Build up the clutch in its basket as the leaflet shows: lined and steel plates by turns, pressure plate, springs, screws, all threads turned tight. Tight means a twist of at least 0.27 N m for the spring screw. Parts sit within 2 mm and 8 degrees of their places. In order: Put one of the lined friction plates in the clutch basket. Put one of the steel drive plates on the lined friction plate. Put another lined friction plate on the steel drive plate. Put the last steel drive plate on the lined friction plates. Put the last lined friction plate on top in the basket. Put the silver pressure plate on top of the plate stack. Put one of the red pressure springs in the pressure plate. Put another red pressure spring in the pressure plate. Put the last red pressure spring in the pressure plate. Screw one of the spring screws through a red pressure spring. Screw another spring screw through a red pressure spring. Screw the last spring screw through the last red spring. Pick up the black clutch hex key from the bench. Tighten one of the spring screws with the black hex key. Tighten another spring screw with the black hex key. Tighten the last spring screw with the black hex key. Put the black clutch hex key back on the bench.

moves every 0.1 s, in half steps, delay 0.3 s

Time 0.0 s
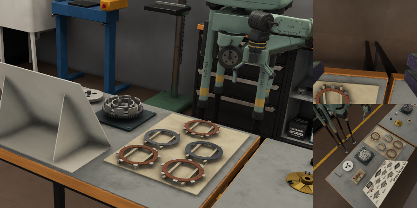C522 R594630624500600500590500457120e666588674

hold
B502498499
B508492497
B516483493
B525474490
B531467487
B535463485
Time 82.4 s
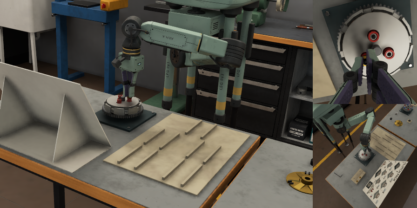C522 R479639613500600500436500577005e567596611

R498504501500626500500e498496501
R498504501500630500500e495508496
R498504501500628500500e499502498
R498504501500626500500e500500500
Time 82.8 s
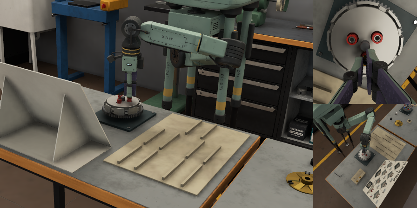C522 R478639613500600500531500595005e567596611

R498504501500628500500e500498500
R500504500500626500500e499504498
R500504500500630500500e499506498
R500504500500628500500e501498502
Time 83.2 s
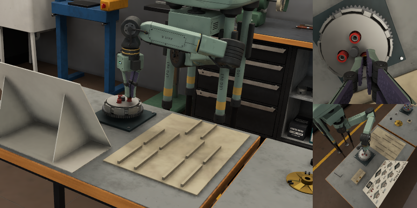C522 R478639613500600500593500536005e567596611

R500504500500622500500e499504498
R500504500498602501500e503498501
R500502500498582501500e505492504
R500502500500554500500
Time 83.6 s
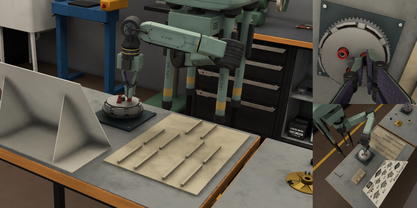C522 R478639613500600501592500460005e566596611

R500502500500536500510
R499502498500518500500
hold
hold
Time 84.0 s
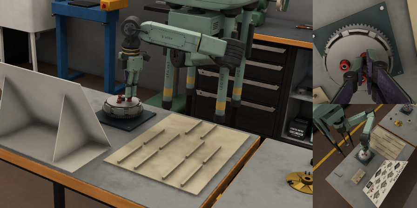C522 R478639613500600500560500420005e567596611

R500500500500492500500
R500494500500452500500
R500490500500408500500e508450521
R502492499500384500500
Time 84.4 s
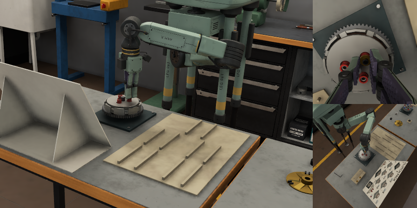C522 R478639613500600500556500417016e567597611

R502496499500378500500e507470515
R499498498500374500500e502484508
R499500498500378500500e500500500
R500500500500378500500e503500501
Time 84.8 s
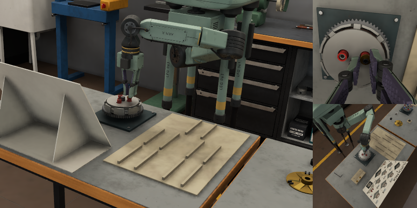C522 R478638613500600500594500467016e568589614

R500500500500380500500e503500501
R502500499500378500500e503500501
R501500497500376500500e502494503
R502500499500376500500e503502501
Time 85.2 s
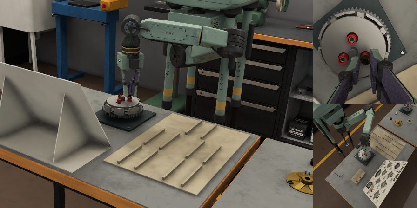C522 R478638613500600500586500551016e568587615

R500500500500376500500e501508497
R500502500500376500500e502502499
R500500500500376500500e502502499
R501500502500376500500e502494503
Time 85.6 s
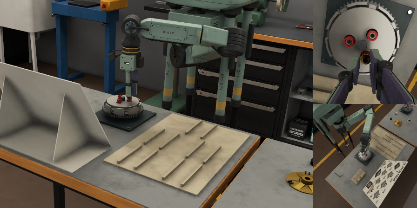C522 R478638613500600500506500600016e568588615

R501500502500378500500e500500500
R503500501500376500500e501498502
R500500500500376500500e500500500
R500500500500378500500e498506497
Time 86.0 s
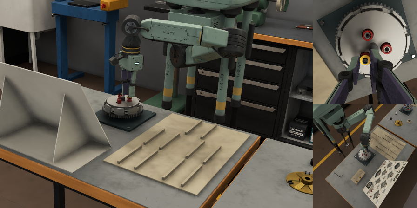C522 R478638613500600500435500576016e568587615

R498500501500378500500e499502498
R501502502500376500500e500500500
R501504502500376500500e500500500
R498508501500378500500e501498502
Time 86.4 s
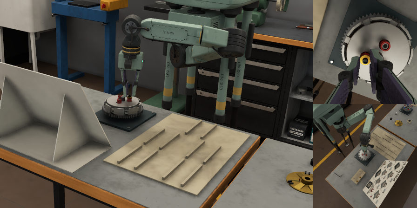C522 R479638613500600500400500499016e568587615

R498510501500386500484e502480511
R500506500500426500500
R500500500500472500500
hold
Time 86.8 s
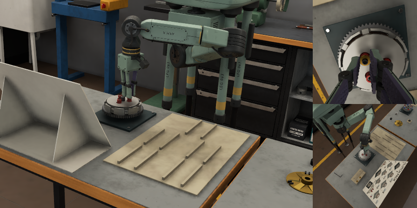C522 R478639613500600500437500423016e568587615

hold
hold
hold
hold
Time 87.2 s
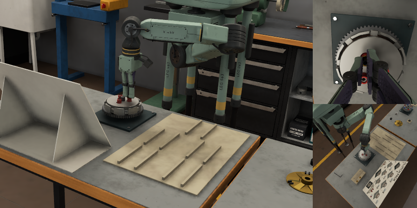C522 R479639613500600500456500410006e569584617

R499500498501550502500
R499500498501600502500
R499500498500624500500
R499500498498628501500e491560473
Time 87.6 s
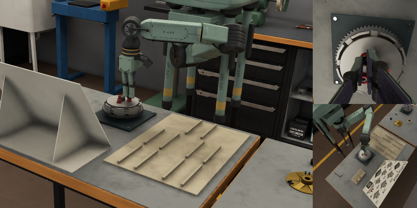C522 R479639613500600500453500412005e568584617

R499500498498630501500e496544481
R499500498501626502500e499524491
R499502498501630502500e503502501
R499502498500626500500e502504499
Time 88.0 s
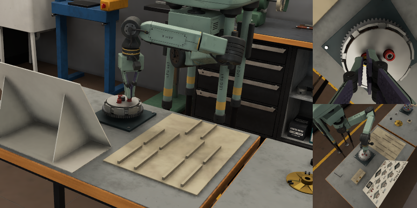C522 R479639613500600500403500476005e567594612

R499502498500628500500e501496502
R497500499500628500500e498508497
R497502499500626500500e500500500
R497502499500626500500e499502498
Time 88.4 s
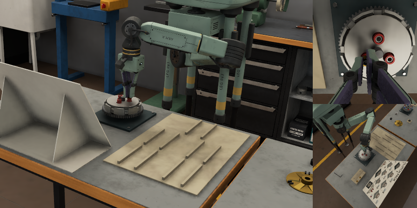C522 R479639613500600500429500570005e567596611

R497502499500626500500e500498500
R497502499500628500500e501494502
R498502501500628500500e500500500
R498500501500626500500e499504498
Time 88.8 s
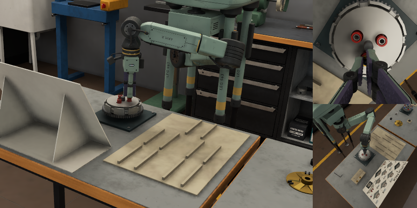C522 R478639613500600500498500600005e567596611

R498500501500628500500e498508497
R498502501500628500500e501496502
R500502500500626500500e499506498
R500502500500624500500e500500500
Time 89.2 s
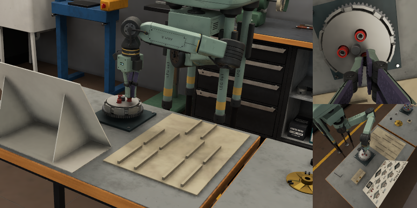C522 R478639613500600500577500564005e567596611

R500500500500626500500e499504498
R500500500500624500500e499492503
R500500500500604500500
R500502500500580500500e498508497
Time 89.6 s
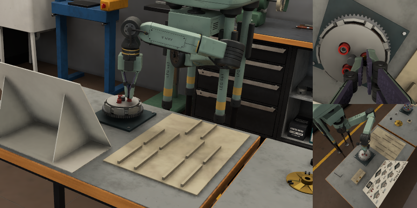C522 R478639613500600500598500480005e567597611

R500500500498552501500e501496502
R500500500498534501510e505480509
R499500498500516500500
R499502498500506500500
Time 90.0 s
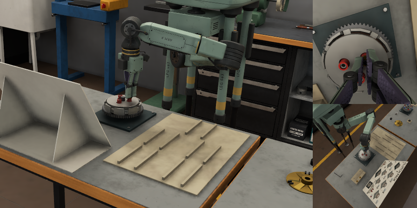C522 R478639613500600501564501423005e566598610

hold
R502500499500492500500
R500494500500452500500e503470512
R500490500500406500500
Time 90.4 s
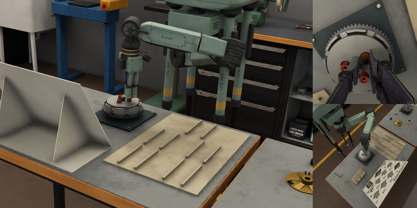C522 R478639613500600500555501417016e567595611

R500492500500380500500e505454520
R502496499500380500500e502478511
R501500497500376500500e500500500
R499500498500376500500e499494503
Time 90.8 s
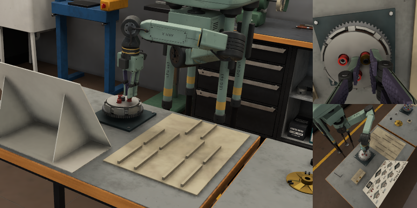C522 R478638613500600500585500447016e568590614

R500500500500378500500e500500500
R502500499500374500500e501496502
R500500500501376502500e503502501
R500500500500378500500e500500500
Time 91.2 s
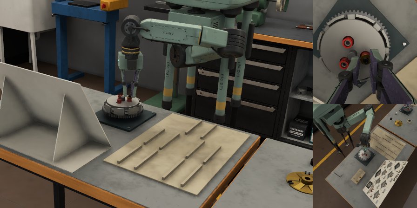C522 R478638613500600500591500541016e568587615

R500500500500376500500e500502500
R501500497500376500500e501504497
R502500499500378500500e502504499
R500500500500378500500e501498502
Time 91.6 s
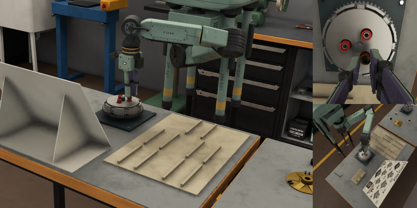C522 R478638613500600500537500593016e568587615

R501500502500378500500e501500502
R501500502500374500500e502494503
R501500502500376500500e502502499
R500500500500378500500e501506497
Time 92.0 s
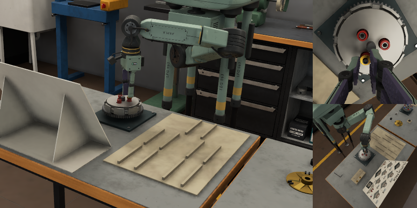C522 R478638613500600500444500583016e568587615

R500500500500376500500e502502499
R500500500500378500500e502502499
R501502502500378500500e501496502
R499504503500378500500e502502499
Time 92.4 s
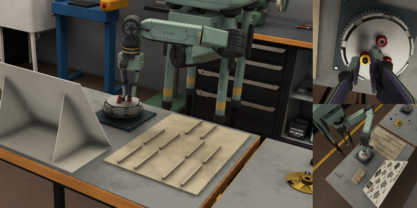C522 R478638613500600500402500520016e568588615

R498506501500378500500
R498508501500384500484e501482509
R500506500500426500500e502494503
hold
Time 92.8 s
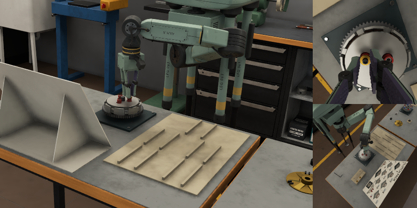C522 R478638613500600500422500438016e569587615

hold
R500500500500500500500
hold
hold
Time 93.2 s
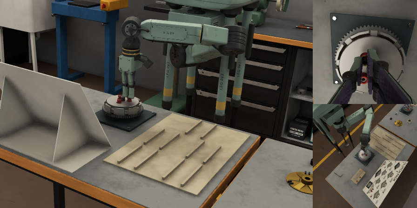C522 R478639613500600500456500410006e569585616

hold
R499500498500550500500
R499500498500600500500
R499500498500622500500
R499500498501628502500e492560475
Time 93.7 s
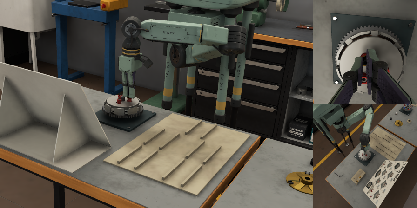C522 R479639613500600500456500410005e569585616

R499500498501628502500e496536486
R499500498499626503500e499520494
R499500498498626501500e503498501
R499500498500626500500e500498500
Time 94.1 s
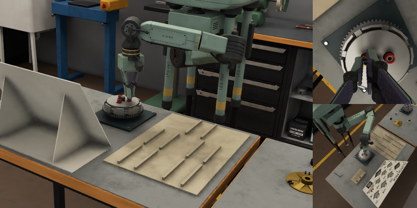C522 R479639613500600500406501467005e567594612

R499500498500628500500e501496502
R497500499500626500500e499504498
R497500499500624500500e499502498
R497500499500626500500e500498500
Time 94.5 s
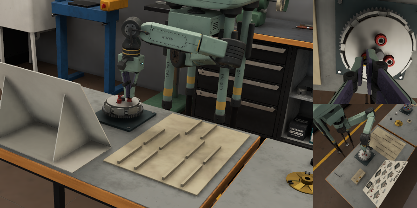C522 R479639613500600500415500553005e567596611

R497500499500628500500e499502498
R497500499500624500500e502502499
R498500501500626500500e499504498
R498500501500628500500e501496502
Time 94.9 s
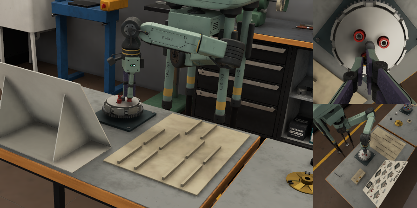C522 R478639613500600500488500599005e567596611

R498500501500628500500e500500500
R498500501500624500500e501496502
R500500500500624500500e496506498
R500500500500626500500e500500500
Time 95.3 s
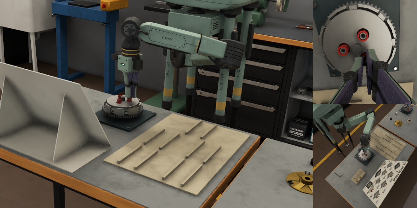C522 R478639613500600500570500572005e567596611

R500500500500628500500e500498500
R500500500500624500500e501496502
R500500500500604500500
R500500500500582500500e497502499
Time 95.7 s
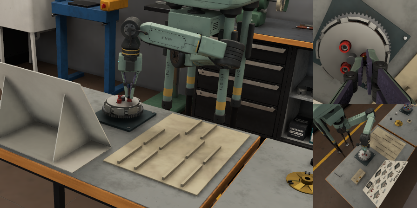C522 R478639613500600500598500481005e567596611

R500500500500554500500e503486505
R500500500498534501510
R499500498498516501500
hold
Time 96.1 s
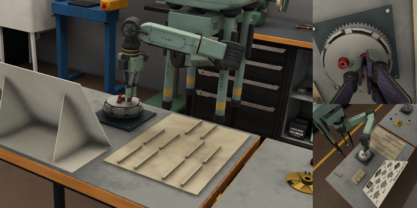C522 R478639613500600501568501427005e567597611

hold
R500500500500492500500
R501494502500452500500e503470512
R502490499502406499500
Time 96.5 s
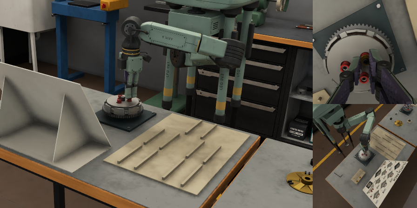C522 R478639613499600500555500417016e567596611

R502490499502382499500
R501496497500378500500e503474512
R499498498500376500500e500490504
R499500498500378500500e500498500
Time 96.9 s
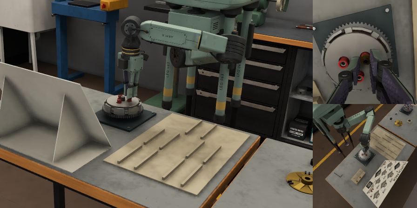C522 R478638613500600500585500447016e568588614

R500500500500376500500e502502499
R500500500500378500500e502504499
R500500500500378500500e502504499
R502500499500374500500e502504499
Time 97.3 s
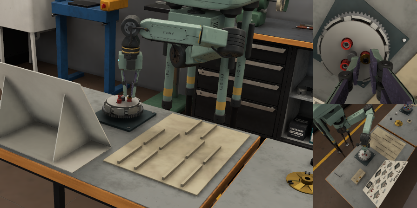C522 R478638613500600500598500521016e568587615

R502500499500376500500e503498501
R502500499500378500500e502502499
R500500500500380500500e502494503
R500500500500376500500e501500502
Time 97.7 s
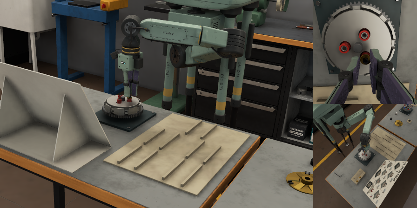C522 R478638613500600500546500589016e568588615

R500500500500378500500e501498502
R501500502500374500500e503498501
R501500502500376500500e502500499
R501500502500376500500e502502499
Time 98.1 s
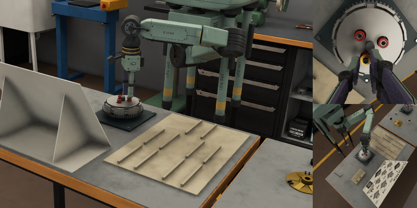C522 R478638613500600500453500588016e568587615

R500500500500376500500e502504499
R500500500500378500500e502504499
R500502500500378500500e501496502
R499504503500376500500e499502498
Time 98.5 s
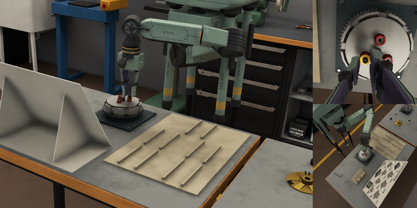C522 R479638613500600500405500530016e568587615

R499506503500378500500e500492504
R498508501500384500484
R500506500500424500500
hold
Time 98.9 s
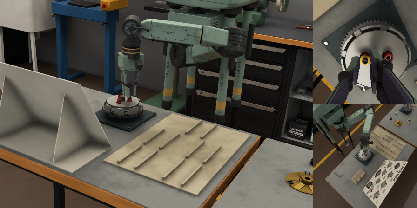C522 R479638613500600500415500447016e569587615

hold
hold
hold
hold
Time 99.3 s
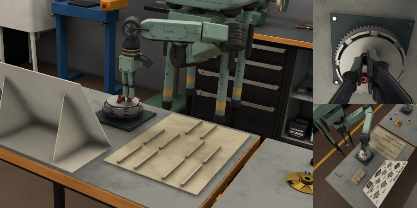C522 R479639613500600500456500410006e569583617

hold
R499500498500548500500
R499500498500596500500
R499500498500618500500e494560471
R499500498500622500500
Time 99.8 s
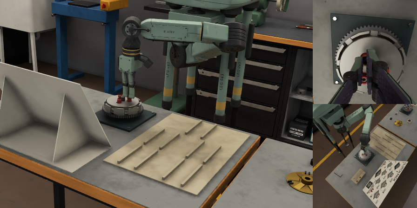C522 R479639613500600500453500412005e569584617

R499500498500622500500
R499500498501622502500e499522491
R499500498501620502500e500512496
R499500498500622500500e500500500
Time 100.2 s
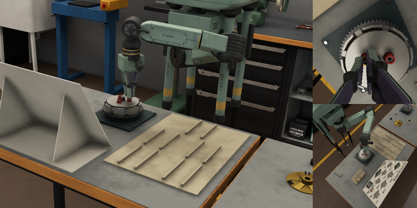C522 R479639613500600500406500465005e568593613

R499500498500622500500e496506498
R499500498500622500500e500500500
R497500499500622500500e500498500
R497500499500624500500e498494501
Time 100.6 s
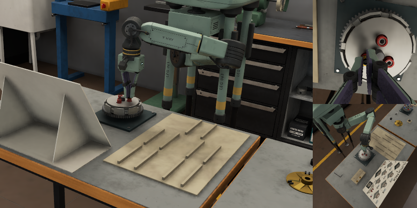C522 R479639613500600500418500557005e567597611

R497500499500622500500e499502498
R497500499500622500500e499502498
R498500501500620500500e501494502
R498500501500622500500e502502499
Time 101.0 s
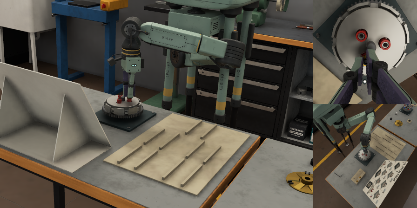C522 R478639613500600500479500598005e567596611

R498500501500622500500e503498501
R498500501500624500500e499504498
R498500501500622500500e503498501
R500500500500622500500e501508497
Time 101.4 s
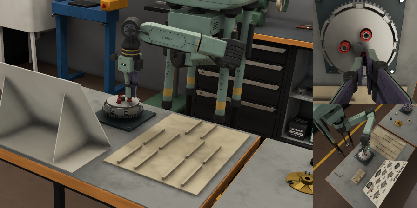C522 R478639613500600500560500580005e567596611

R500500500500622500500e504496502
R500500500500620500500e501508497
R500500500500622500500e504494502
R500500500500620500500
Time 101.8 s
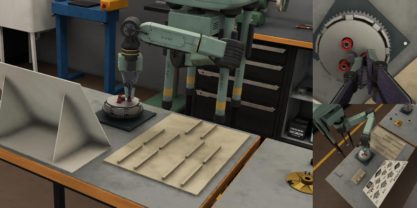C522 R478639613500600500600500506005e566596611

R500500500500600500500e498520492
R500500500500578500500
R500500500498554501500e503500501
R499500498498532501510e508478509
